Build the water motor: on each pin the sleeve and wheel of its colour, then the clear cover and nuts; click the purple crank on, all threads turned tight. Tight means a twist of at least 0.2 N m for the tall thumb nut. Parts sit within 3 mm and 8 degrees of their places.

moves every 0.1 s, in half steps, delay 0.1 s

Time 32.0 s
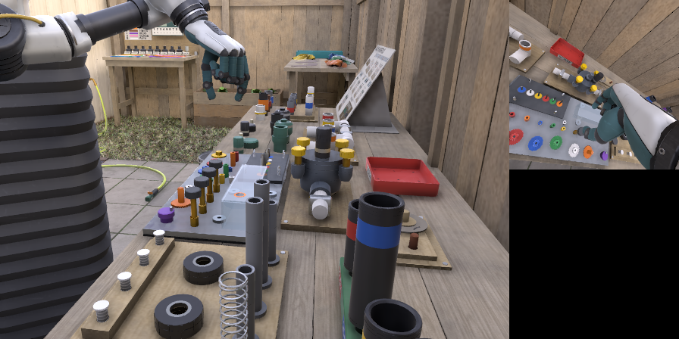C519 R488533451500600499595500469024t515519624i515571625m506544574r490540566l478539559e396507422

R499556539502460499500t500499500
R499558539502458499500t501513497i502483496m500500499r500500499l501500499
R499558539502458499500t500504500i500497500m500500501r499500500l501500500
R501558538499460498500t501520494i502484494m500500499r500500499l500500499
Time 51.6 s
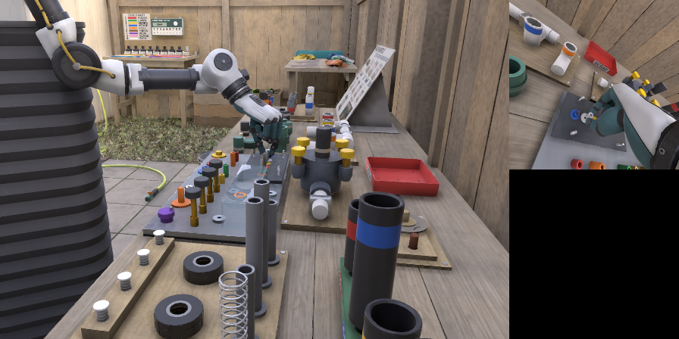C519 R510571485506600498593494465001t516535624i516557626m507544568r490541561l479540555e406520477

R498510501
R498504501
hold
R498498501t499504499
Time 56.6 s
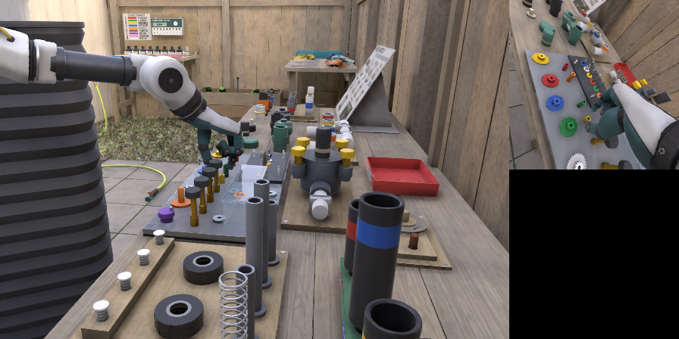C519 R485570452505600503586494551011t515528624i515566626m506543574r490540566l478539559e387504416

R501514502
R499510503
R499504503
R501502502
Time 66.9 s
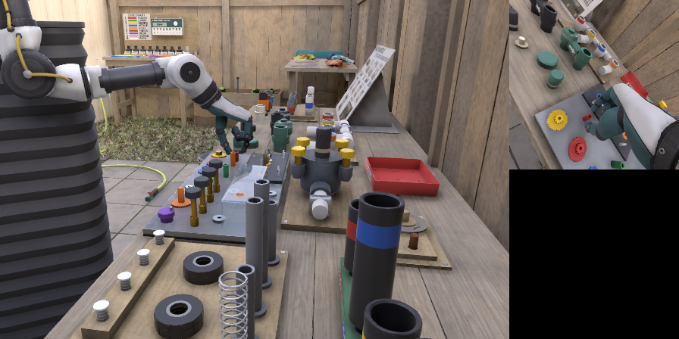C519 R491571489506600502594494533011t515528624i515566626m506544574r490540566l479539560e388524461

R499506503
hold
hold
Rt500504501i501493500
hold
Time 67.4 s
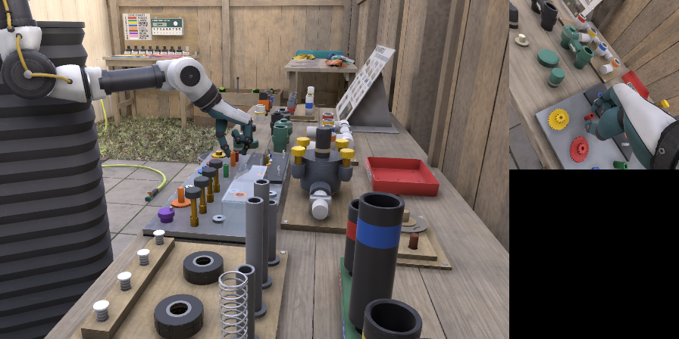C519 R491572489506600502594494533011t515528624i515566626m506544574r490540566l479539560e388524462

Rt500505500i501493499
Rt500506500i501493500
Rt499506500
Rt500502499i500498499
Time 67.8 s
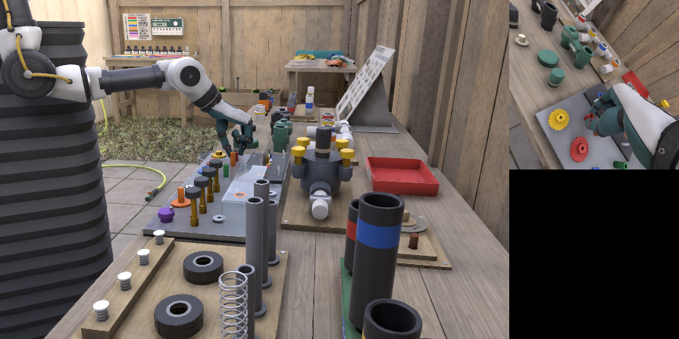C519 R491572489506600502594494533002t515533625i516558626m506544574r490540566l479539560e388524462

Rt500505498i500495497m500500498r500500498l500501499
Rt501505498m500500497r500500497l500500498
Rt501507498i501494498m500500497l500500497
Ri501494499m500500497r500500497
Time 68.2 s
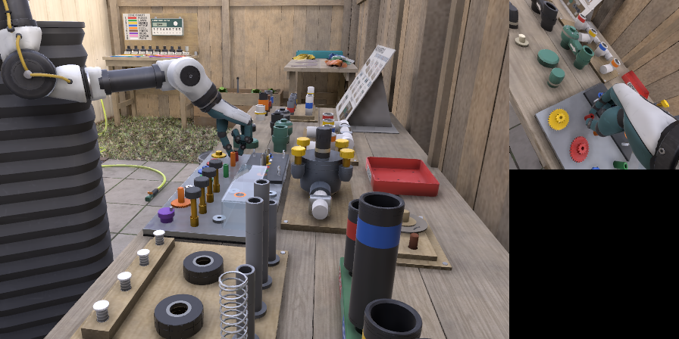C519 R491572489506600502594494533001t515534625i516557625m506544573r490540564l479539558e388524462

hold
Rm500500498r500501498l500501498
hold
hold
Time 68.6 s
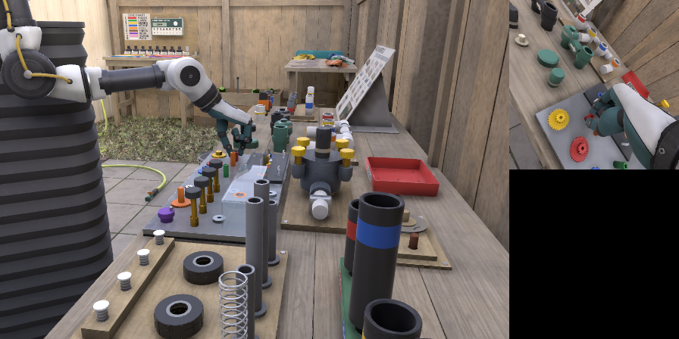C519 R491572489506600502594494533001t515535624i516557626m506544569r490541561l478540555e388524462

R502482499
R506464494
R522448479
R540446464
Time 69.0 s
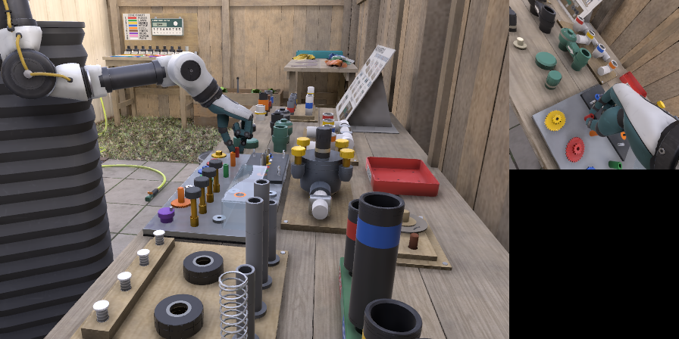C519 R492568488506600502594494533001t515535624i516557626m506544569r490541561l478540555e389524461

R558448448
R564452441
R557462446
R547474458
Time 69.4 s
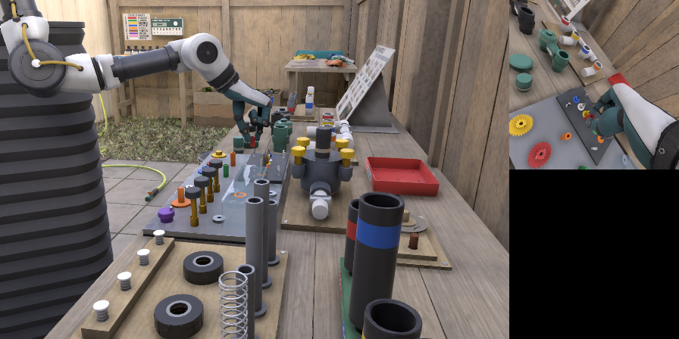C519 R503559478506600502594494533001t515535624i516557626m506544569r490541561l478540555e399520451

R529492475
R513508489
R502512495
hold
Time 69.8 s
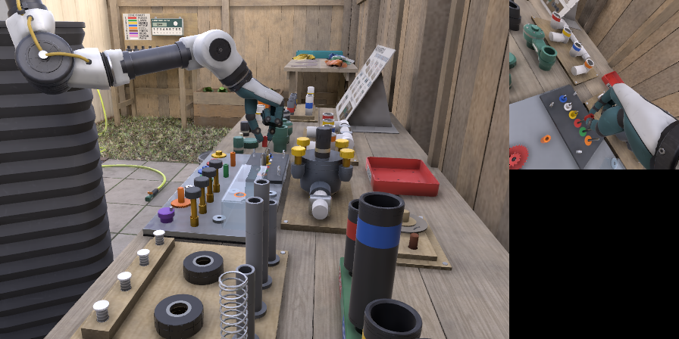C519 R508559473506600502594494533001t515535624i516557626m506544569r490541561l478540555e405517447

hold
hold
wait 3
R499502503
R499506503
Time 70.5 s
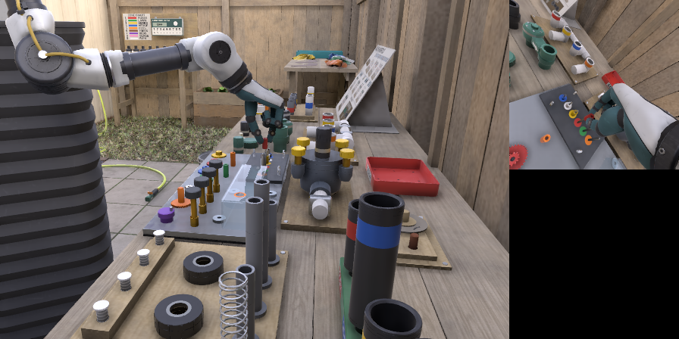C519 R508559473506600502594494533001t515535624i516557626m506544569r490541561l478540555e405517447

R501508502
R500506500
R498504501
R498506501
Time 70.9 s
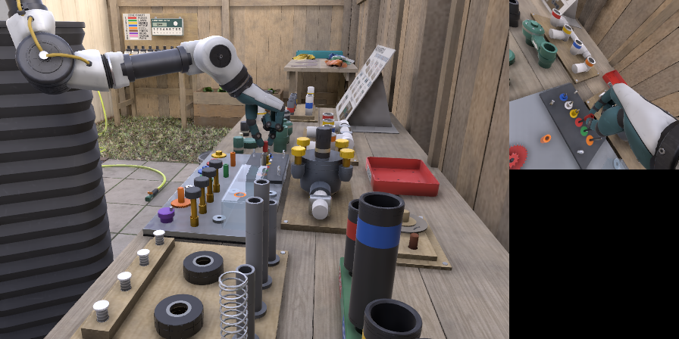C519 R508561473506600502594494533001t515535624i516557626m506544569r490541561l478540555e405517447

R498510501
R499514503
R499516503
R499518503
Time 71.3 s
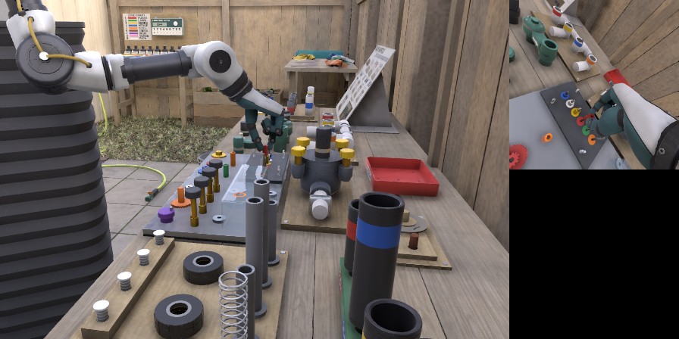C519 R508564473506600502594494533001t515535624i516557626m506544569r490541561l478540555e404518448

R498518501
R498516501
R498516501
R498516501
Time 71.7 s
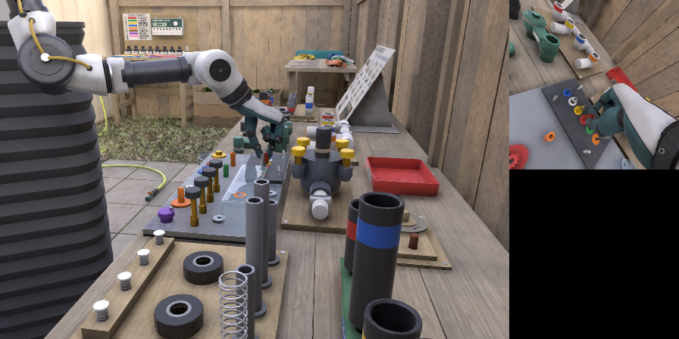C519 R508568473506600502594494533001t515535624i516557626m506544569r490541561l478540555e404518449

R498510501
R498504501
hold
hold
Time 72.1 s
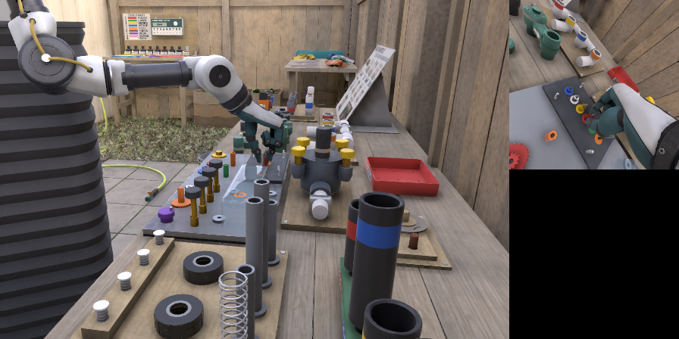C519 R508570473506600502594494533001t515535624i516557626m506544569r490541561l478540555e404518450

hold
Rt501503500i501496499
Rt500501500i500499500
Rt500498500i500502500
Rt500496500i499504500
Rt500492499i499509499m500500501r500500501l500500501
Rt500495499m500500502r500500502l500500502
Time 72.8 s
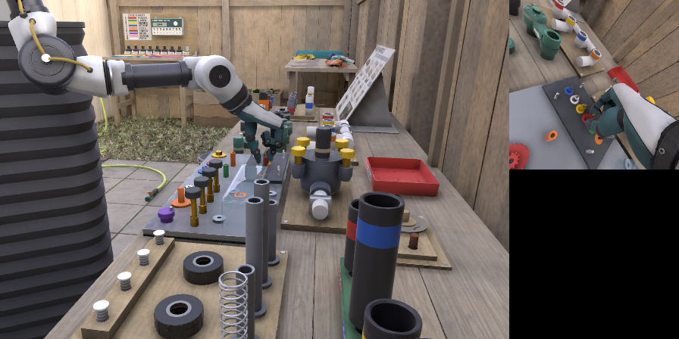C519 R508570473506600502594494533005t515532625i516560626m506544569r490541561l478540555e404518450

Rt500498500i499504500m500499503r500499503
Rm500499503r500499503l500500502
Rm500500502
Rm500500502r500500502l500500502
R498482501
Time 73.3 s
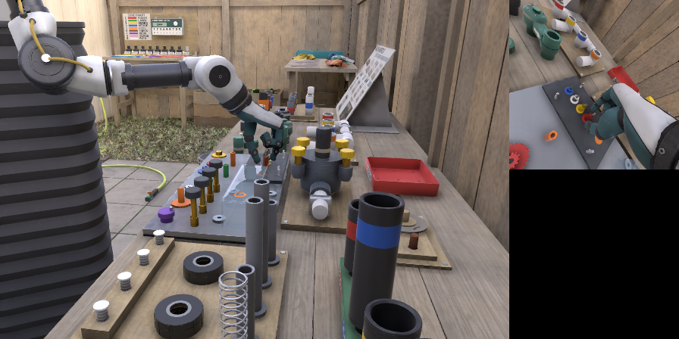C519 R508570473506600502594494533011t515528625i515566626m506543573r490540564l478540558e404518450

R498458501l501499502
R489444493m500501501l501499501
R474448486
R449468476
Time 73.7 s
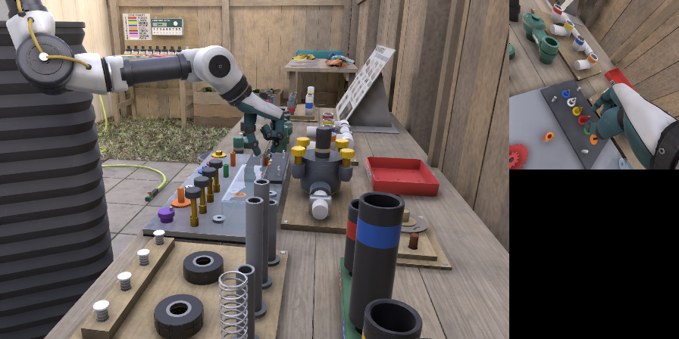C519 R508564472506600502594494533011t515528625i515566626m506543574r491540566l479539560e404518447

R427490467
R414508461
R419512463
R437516473
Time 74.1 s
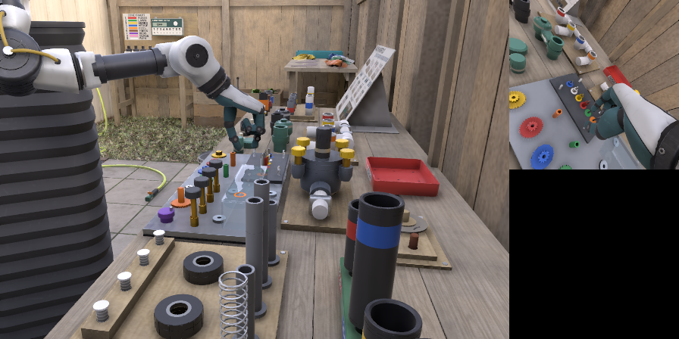C519 R495562466506600502594494533011t515528625i515566626m506544574r491540566l479539560e393515434

R460520484
R481518494
R494510500
hold
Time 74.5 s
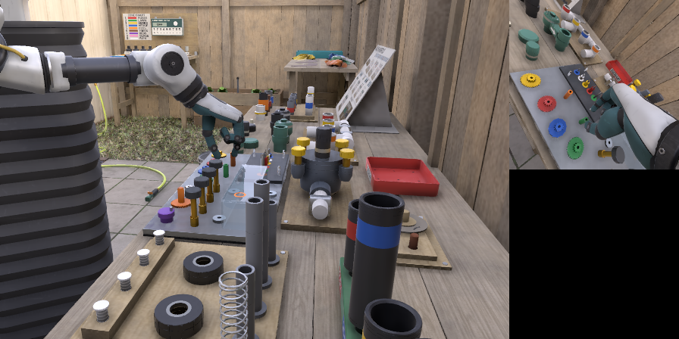C519 R486565462506600502594493533011t515528625i515566626m506544574r491540566l479539560e385513427

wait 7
R501498502
hold
hold
hold
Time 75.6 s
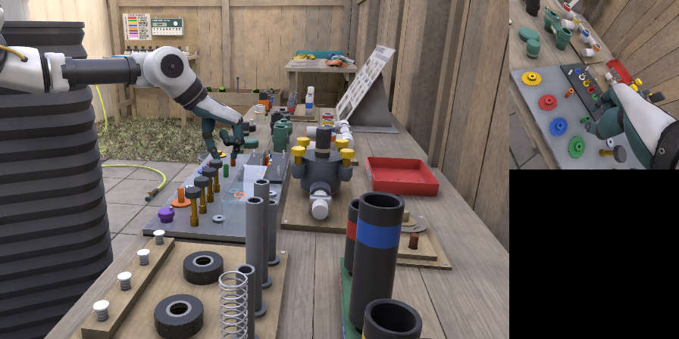C519 R486566462506600502594494533011t515528625i515566626m506544574r491540566l479539560e385513428

R501506502
R502514499
R502520499
R500518500
R500516500
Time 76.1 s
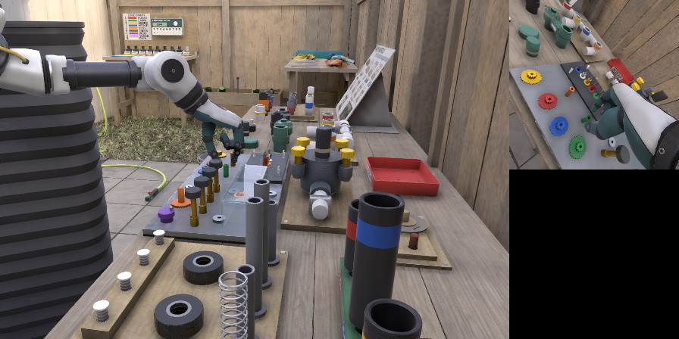C519 R486568461506600502594494533011t515528625i515566626m506544574r491540566l479539560e385514429

R501510502
hold
R499500503
hold
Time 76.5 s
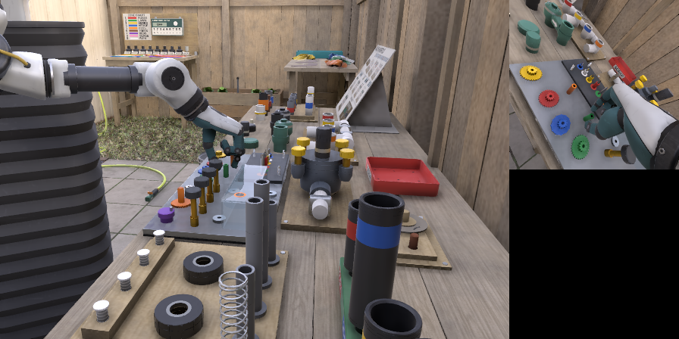C519 R486571461506600502594494533011t515528625i515566626m506544574r491540566l479539560e385515430

Rt500506500i501493500
R501498502
Rt500506500i501492500
Rt500505500i501492500
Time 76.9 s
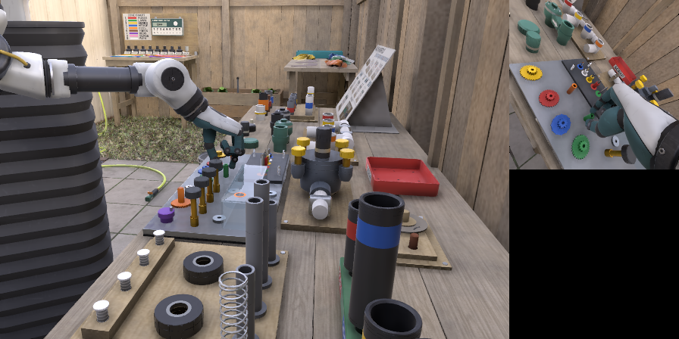C519 R486571461506600502594494533003t515533625i516560626m506544575r491540566l479539560e384515430

Rt500505500i501492499
Rt501504499i501494498m500500499
Rt501505498m500500497r499500498l500500498
Rr500500497
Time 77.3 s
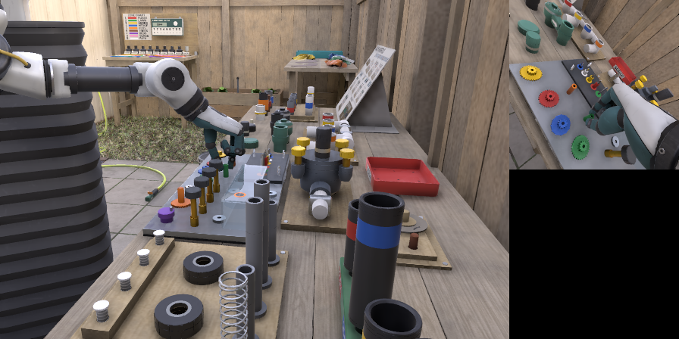C519 R486571461506600502594494533001t515534625i516556626m506544574r490540566l479539560e385515430

Rm500500497r500500497l500500497
Rm500500497r500501498
hold
Rm500500498r500501498l500501498
hold
R501494502
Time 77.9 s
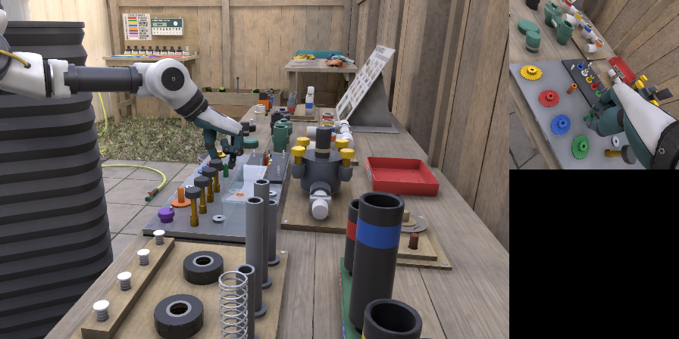C519 R486571461506600502594494533001t515534625i516556626m506544569r490541561l479540555e385515430

R501482504
R508466504
R527454510
R550448516
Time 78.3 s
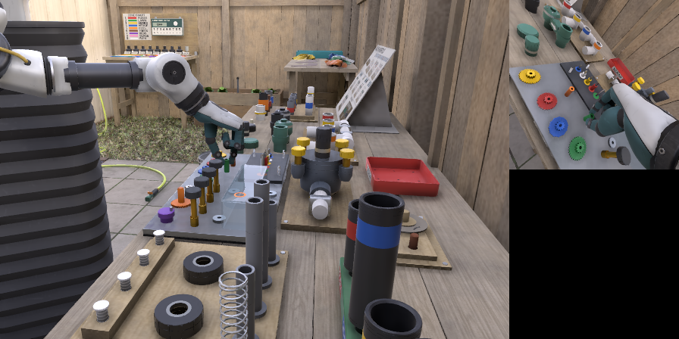C519 R487568462506600502594494533001t515534625i516556626m507544568r490541561l478540555e385514429

R571446519
R578448521
R571454521
R555466519
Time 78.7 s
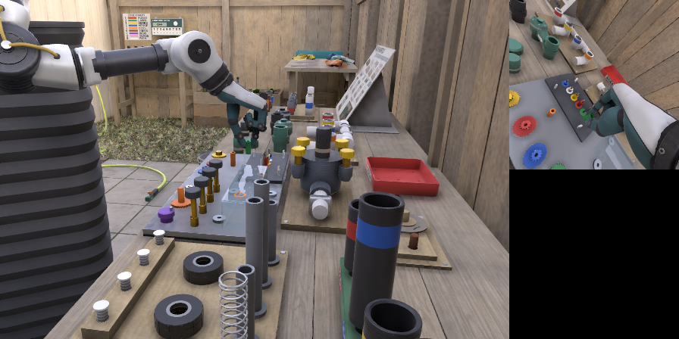C519 R501558465506600502594494533001t515534625i516556626m507544568r490541561l478540555e396514433

R534490511
R515508507
R503512503
hold
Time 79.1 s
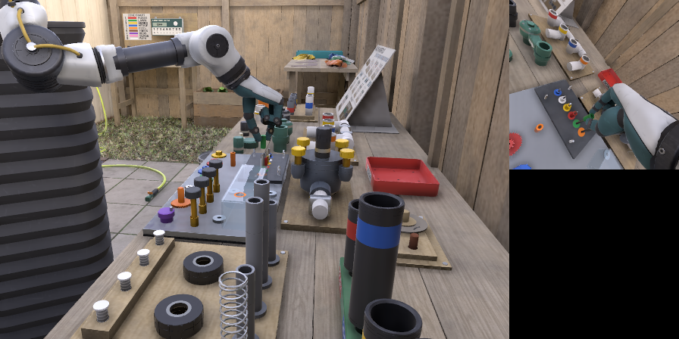C519 R507557467505600502594494533001t515534625i516556626m507544568r490541561l478540555e404515439

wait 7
R500496500
hold
hold
hold
R498500501
R497504499
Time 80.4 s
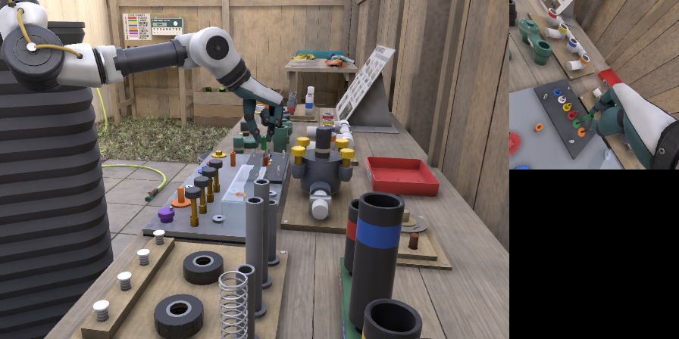C519 R507557467506600502594494533001t515534625i516556626m507544568r490541561l478540555e404515439

R497506499
R497506499
R498506501
R499506503
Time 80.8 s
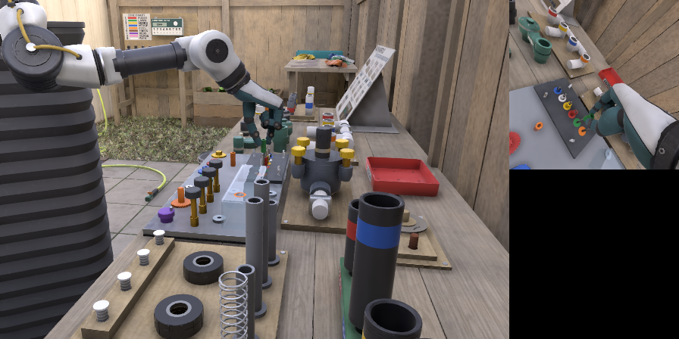C519 R507559466506600502594494533001t515534625i516556626m507544568r490541561l478540555e404515439

R499510503
R501516502
R498520501
R498522501
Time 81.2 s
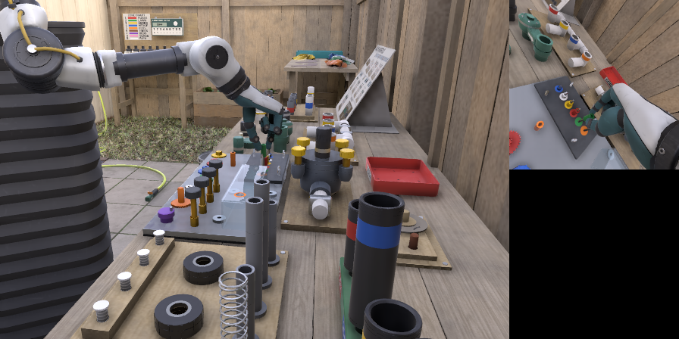C519 R507562466506600502594494533001t515534625i516556626m507544568r490541561l478540555e403515440

R498520501
R498522501
R498520501
R498520501
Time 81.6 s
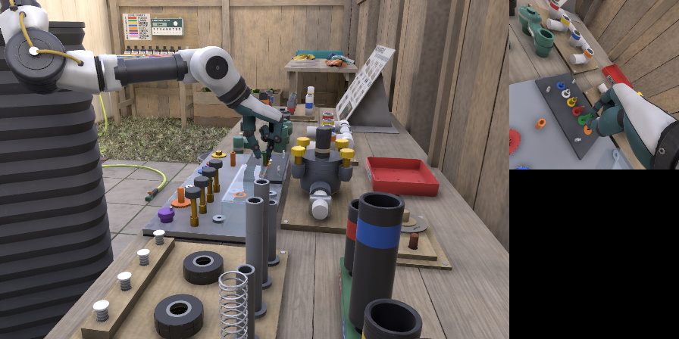C519 R507566466506600502594494533001t515535625i516557626m507544568r490541561l478540555e403516442

R498514501
hold
R500500500
hold
